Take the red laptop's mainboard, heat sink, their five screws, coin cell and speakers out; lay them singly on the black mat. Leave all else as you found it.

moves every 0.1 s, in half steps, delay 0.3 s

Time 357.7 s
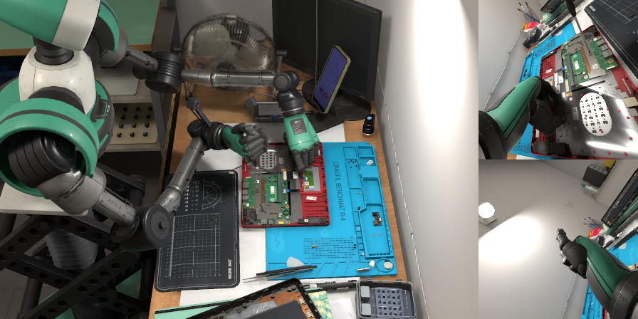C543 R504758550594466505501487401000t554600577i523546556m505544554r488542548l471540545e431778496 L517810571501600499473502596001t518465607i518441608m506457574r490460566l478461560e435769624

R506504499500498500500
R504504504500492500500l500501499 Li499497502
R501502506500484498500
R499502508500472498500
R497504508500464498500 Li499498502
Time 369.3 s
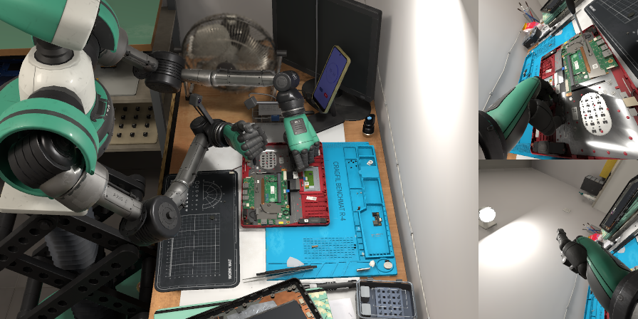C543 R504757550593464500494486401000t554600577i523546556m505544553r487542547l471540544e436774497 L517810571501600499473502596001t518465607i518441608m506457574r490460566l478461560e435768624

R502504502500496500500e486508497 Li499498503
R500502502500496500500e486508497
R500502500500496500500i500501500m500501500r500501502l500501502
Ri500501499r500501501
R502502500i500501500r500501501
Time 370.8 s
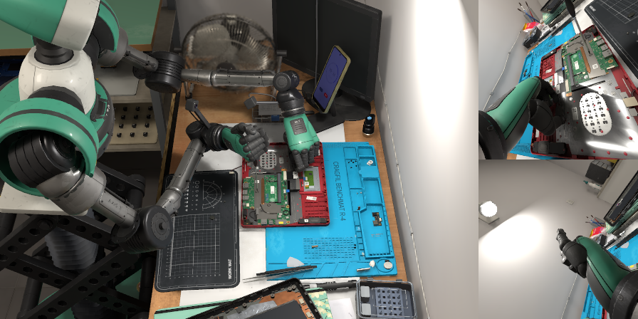C543 R504758552593465512508486401000t554600577i523547557m505545555r488542550l471540547e432778492 L517810571501600499473502596001t518465607i518441608m506457574r490460566l478461560e435768624

R493504511500460498500
R493504509500460498500
R493504509500460498500
R491504507500458498500
R491504507500458498500
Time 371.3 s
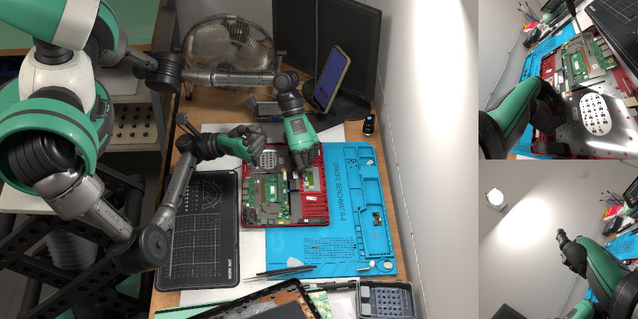C543 R502758555584465542540486409000t554600577i523547556m505545553r488542547l471541544e431778478 L517810571501600499473502596001t518465607i518441608m506457574r490460566l478461560e435768624

R490504505502458500500
R491504507502460500500
R490504505500460498500
R488506505500458498500
R488504503500458500500
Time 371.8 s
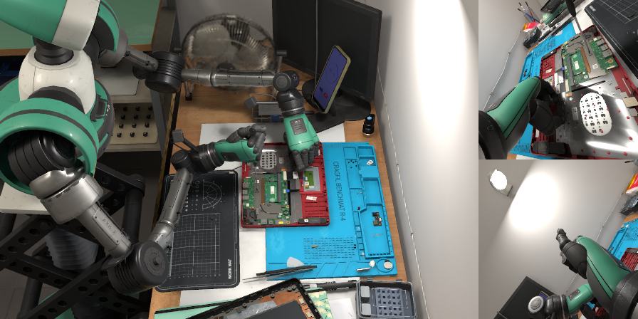C543 R499758558564465568569486429000t554600577i523547556m505545553r488542547l471541544e432773464 L517810571501600499473502596001t518465607i518441608m506457574r490460566l478461560e435768624

R488504501500458500500
R490504501500460500500
R490506501502460500500
R490504501502458500500
R488506499500458500500
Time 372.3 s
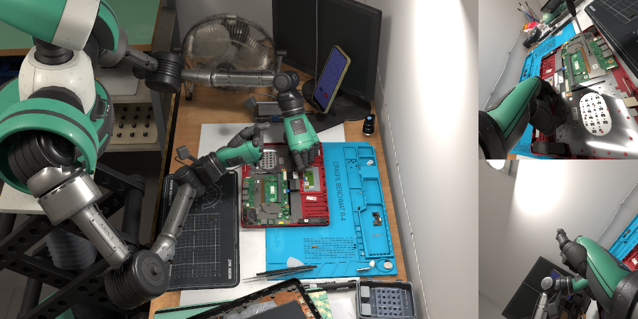C543 R495758560536465586589485456000t554600577i523547556m505545553r488542547l471541544e434766452 L517810571501600499473502596001t518465607i518441608m506457574r490460566l478461560e435768624

R490506497500458500500
R490506497500460500500
R492504497500460500500
R492504497500466500500
R496506496500476500500
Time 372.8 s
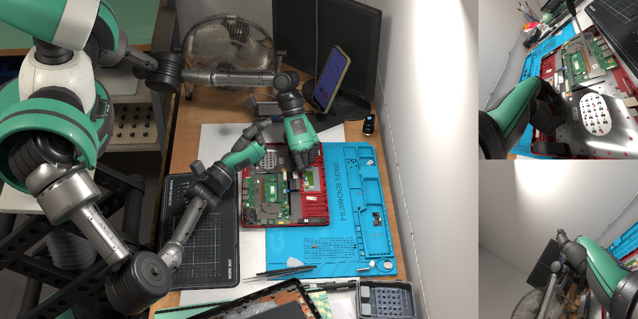C543 R491758560508464593598485486000t554600577i523547556m505545553r488542547l471541544e437758446 L517810571501600499473502596001t518465607i518441608m506457574r490460566l478461560e435768624

R498506498500486500500
hold
hold
hold
R502504502
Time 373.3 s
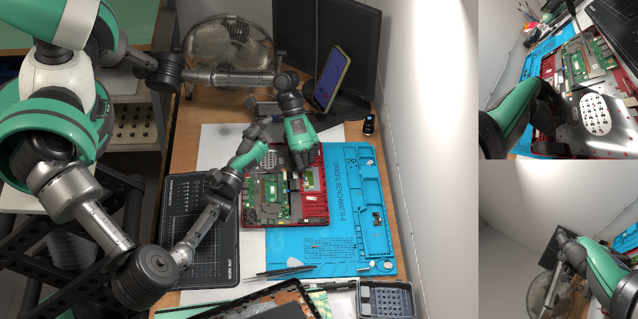C543 R488758559485465592598485511000t554600577i523547556m505545553r488542547l471541544e441751443 L517810571501600499473502596001t518465607i518441608m506457574r490460566l478461560e435768624

R502502502
R500502500502496502500
R498502498502490502500
R496502498502482500500
R496502496500472500500
R494500497500466500500
R493500495500464500500
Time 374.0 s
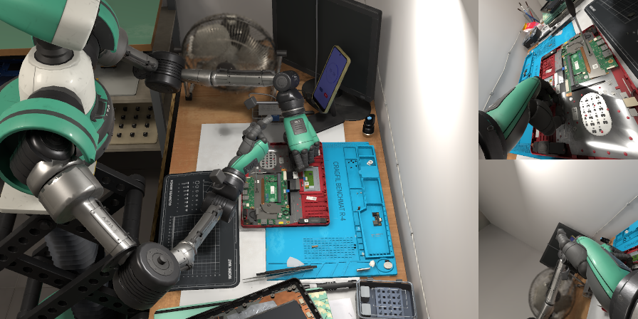C543 R487758559479464591597485517000t554600577i523547556m505545553r488542547l471541544e443749443 L517810571501600499473502596001t518465607i518441608m506457574r490460566l478461560e435768624

R493502495502466500500l500501499
R495502492502466500500
R495502492500464500500i500501499m500501500r500501501l500501502
R495500492500464500500
R495500494500468500500
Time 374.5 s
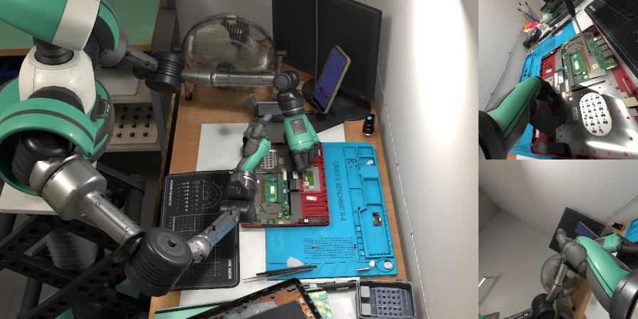C543 R484757557453464581588485544000t554600577i523547556m505545553r488542547l471540543e449742446 L517810571501600499473502596001t518465607i518441608m506457574r490460566l478461560e435768624

R498500496502476500500i500502498m500502498r499502498l500501499
R500500498502484500500l500501497
R500500498
hold
hold
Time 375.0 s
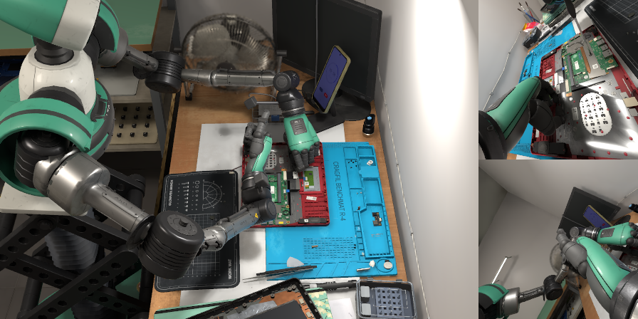C543 R482757555435464567575485564000t554600577i523546556m505544553r487542547l471541544e455738451 L517810571501600499473502596001t518465607i518441608m506457574r490460566l478461560e435768624

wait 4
R502498500
hold
Li500497502
hold
R502498502
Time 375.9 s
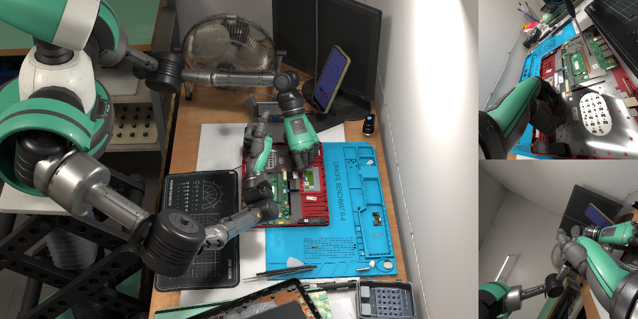C543 R482757555435464566574485565000t554600577i523546556m505544553r487542547l471540543e455738451 L517810571501600499473502596001t518465607i518441608m506457574r490460566l478461560e435768624

Li499497502
R500496500 L498512500
R500496500
R502494500
R502494500
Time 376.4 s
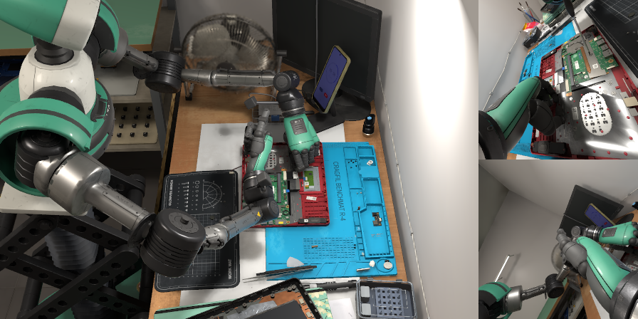C543 R482757555435464566574485565000t554600577i523546556m505544553r487542547l471540543e455737451 L517810571501600499473502596001t518465607i518441607m506457574r490460566l478461560e435768624

R502494500 Li499498503
hold
hold
hold
hold
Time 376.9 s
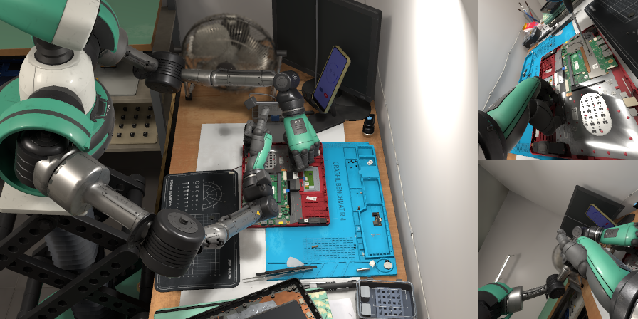C543 R482755555435464566574485565000t554600577i523546556m505544553r487542547l471540543e455737450 L517810571501600499473502596001t518465607i518441608m506457574r490460566l478461560e435768624

hold
R502500502500508500500
R505500506500520500500
R509500509500538500500
R513500513500552502500 Li499497503
R518500514500570502500i500501500m500501500r500501502l500500502
R521498514500582502500e432580481
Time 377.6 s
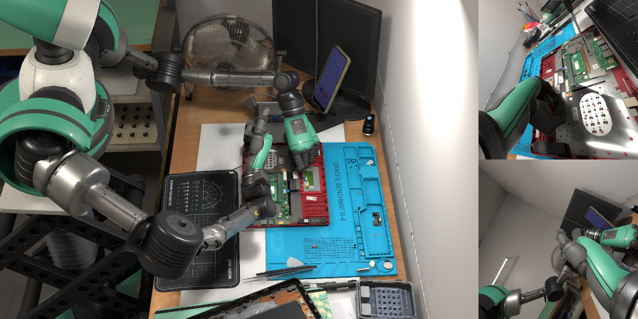C543 R483755556441464572580484558000t554600577i523546556m505544553r487542547l471540543e452739447 L517810571501600499473502596001t518465607i518442608m506457574r490460566l478461560e435768624

R523500512498586502500r500501501e430592501
R525500510500586502500l500501501e434598527
R527500505500588502500i500502499m500503499r500502497l500501499e443600552 Li499497502
R530500499500592502500l500502497e455592577
R530504495500594504500e464584598
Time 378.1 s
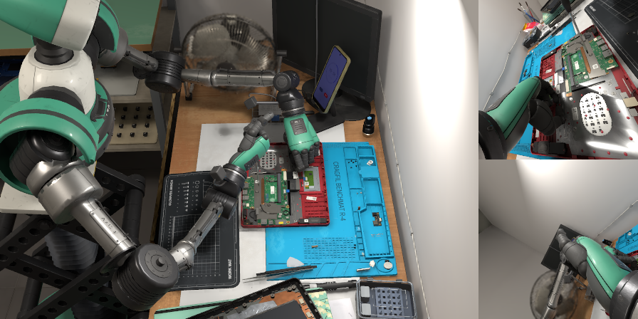C543 R489755560489464593599485505000t554600577i523546556m505544553r487542549l471540545e439753443 L517810571501600499473502596001t518465607i518441608m506457574r490460566l478461560e435768624

R529504491502594504500e470574618
R525504487502594504500e475562631
R522502484500594502500e482546640
R520502482500594502500e490526642
R518502478502592502500e498506641
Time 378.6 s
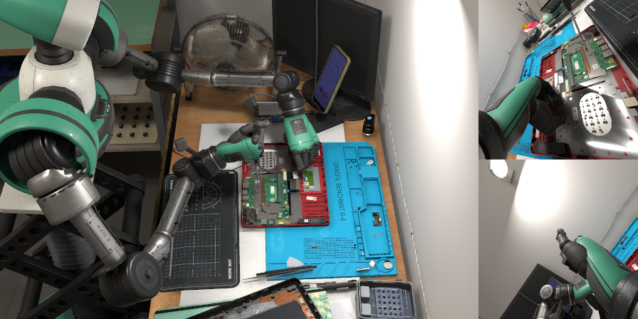C543 R498755558557464574575485435000t554600577i523546556m505545553r487542546l471541543e428775462 L517810571501600499473502596001t518465607i518441608m506457574r490460566l478461560e435768624

R510502479502582502500e514488619 Li499497503
R504500483502568502500e537472589
R503498488500550502500e544466558
R503498492500534500500e536470537
R504502496500514500500e521484512
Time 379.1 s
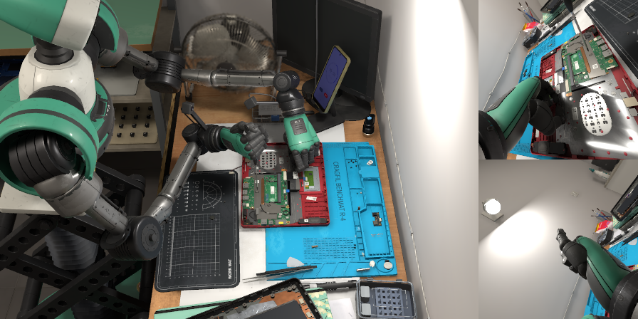C543 R504756551593465513508486401000t554600577i523546556m505545553r487542546l471541543e427780494 L517810571501600499473502596001t518465607i518441608m506457574r490460566l478461560e435768624

R502504502502496500500
R500504504502488500500e510500479
R501504506500486502500
R500502504500490500500
L498510502
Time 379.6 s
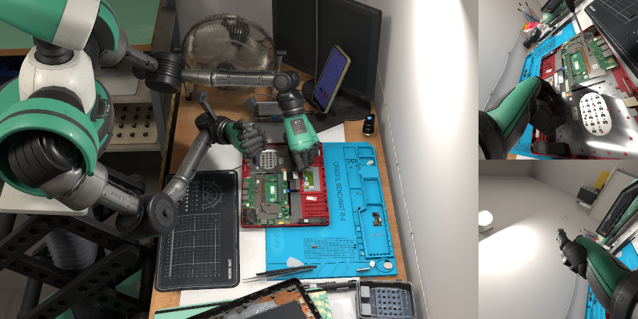C543 R504756549593465492486486402000t554600577i523546556m505545553r487542546l471541543e434775501 L517810571501600499473502596001t518465607i518441608m506457574r490460566l478461560e435769624

R500500500500498500500
L500512502
R502500500
hold
Li499497502
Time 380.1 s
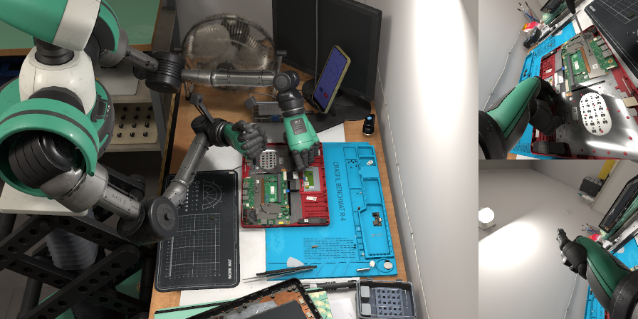C543 R504757549594465498492486401000t554600577i523546556m505545553r487542546l471541543e435775499 L517810571501600499473502596001t518465607i518441608m506457574r490460566l478461560e435769624

hold
Re506494499
R502502502500498500500
R504502502500496500500e509494493
R504504502500494500500
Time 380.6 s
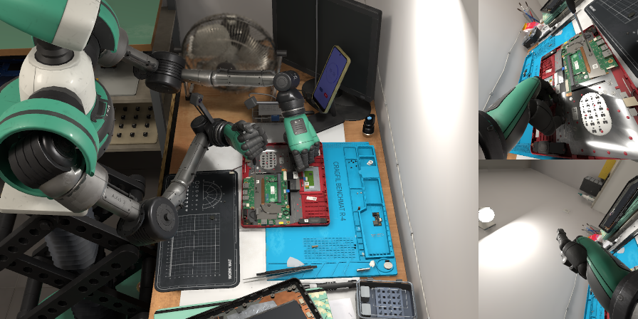C543 R504757549594465498492486401000t554600577i523546556m505545553r487542546l471541543e435775499 L517810571501600499473502596001t518465607i518441608m506457574r490460566l478461560e435769624

R502504502500492500500
R500506504500492500500e487510493
R500504504500494500500e482512498
R500504502500496500500e482510500
R502502502500496500500e486508497
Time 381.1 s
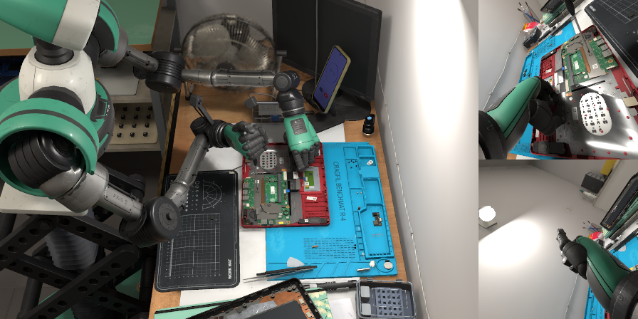C543 R504757550593464502497486401000t554600577i523546556m505545553r487542546l471541543e435775497 L517810571501600499473502596001t518465607i518441608m506457574r490460566l478461560e435768624

R502502500
Li499498503
hold
hold
R502498500l499501499
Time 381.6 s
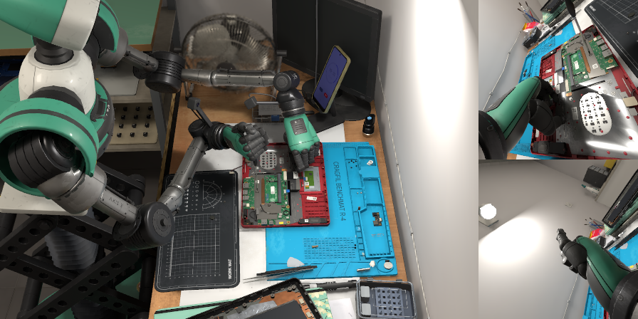C543 R504758551593464505500486401000t554600577i523546556m505545553r487542546l471541543e433777496 L517810571501600499473502596001t518465607i518441608m506457574r490460566l478461560e435768624

R502494500e492504503
R502492498500506500500e497500508
R499494494500514500500e506494516
R501496494500518500500 L498512502
R502500496500514500500e516488515
R502500500 Li499497502
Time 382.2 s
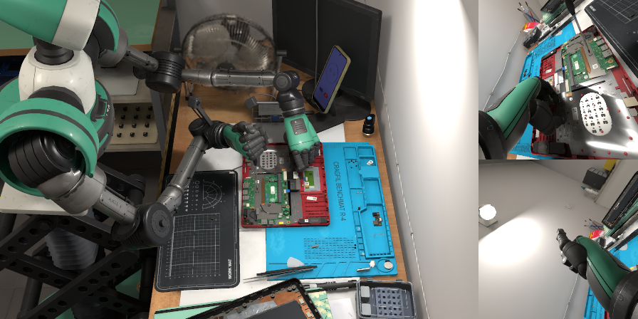C543 R504757550593465503498486401000t554600577i523546556m505545553r487542546l471541543e432777497 L517810571501600499473502596001t518465607i518441608m506457574r490460566l478461560e435768624

R502500502500496500500e515492490
R502504502500492502500e513494485
R500504502500492500500e511496485
R500504502500492500500e501502490
R500504504500492500500e493506493
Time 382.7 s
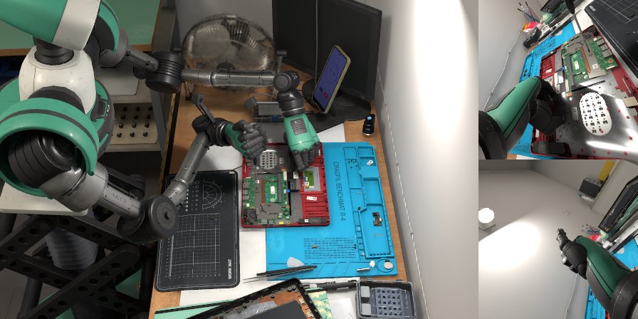C543 R504757549593465498493486401000t554600577i523546556m505545553r487542546l471541543e436774498 L517810571501600499473502596001t518465607i518441608m506457574r490460566l478461560e435768624

R502504502500494500500e487508495
R500504502500494500500e486510497
Re486510497
R500502502500496500500
R502502502 Li500498502
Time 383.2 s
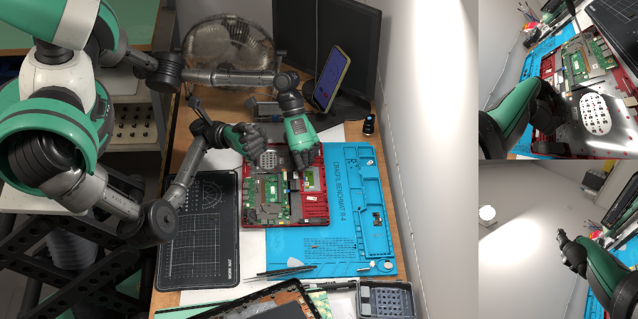C543 R504758550593464504498486401000t554600577i523546556m505545553r487542546l471541543e434776496 L517810571501600499473502596001t518465607i518441608m506457574r490460566l478461560e435768624

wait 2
Li499498502
R502502500500500500500
hold
R502502500500498500500
R502500500500494500500 Li499499502
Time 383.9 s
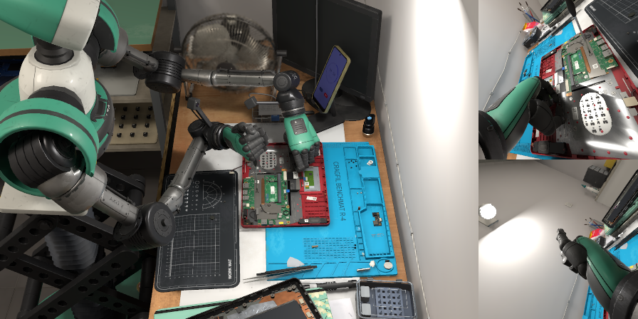C543 R504758551593465505500486401000t554600577i523546556m505545553r487542546l471541543e433776496 L517810571501600499473502596001t518465607i518441608m506457574r490460566l478461560e435768624

R500500502500488500500
R499502506500478498500
R497502508500472498500
R497502508500470500500
R497502508500470500500
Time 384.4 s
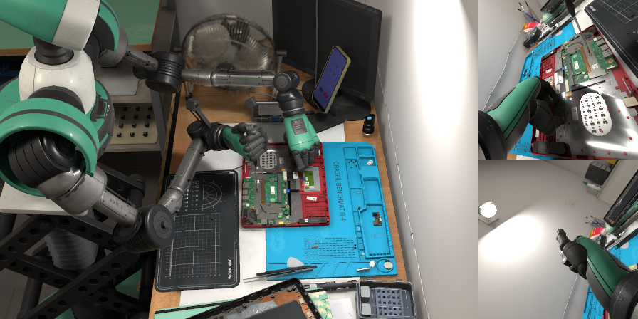C543 R504758551593465511506486401000t554600577i523546556m505545553r487542546l471540543e433777493 L517810571501600499473502596001t518465607i518441608m506457574r490460566l478461560e435768624

R497502508500468500500
R497502508500468498500
R495502507500468498500
R495502507500468498500
R495502507500468500500
